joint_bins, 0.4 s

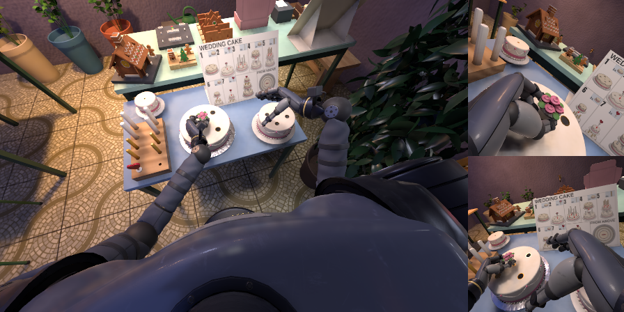R joints -4 14 22 129 59 -76 26, 456 -219 272, 20 76 -62, 98 -17 12, 96, tips 15 -12 123, 21 106 124, 4 106 125, -13 107 122, -28 104 102. L joints 14 7 -47 89 -49 -49 144, 592 -12 130, 71 -59 -38, -65 -76 -3, 10, tips 15 -29 124, 15 -65 125, 6 -43 72, -10 -41 65, -22 -40 59. Torso joints 724. Base. Head -16 64. Camera 109 -17 694, 42 -12 -90, -28 -96 0

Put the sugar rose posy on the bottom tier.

128 128 128 128 128 128 127 255 128 128 128 128 128 128 128 128 128 128 128 128 128 128 128 140 125 124 130 171 94 78 30 128 129 128 127 126 129 128 128 128 128 128 128 128 128 128 129 128 128 128 128 128
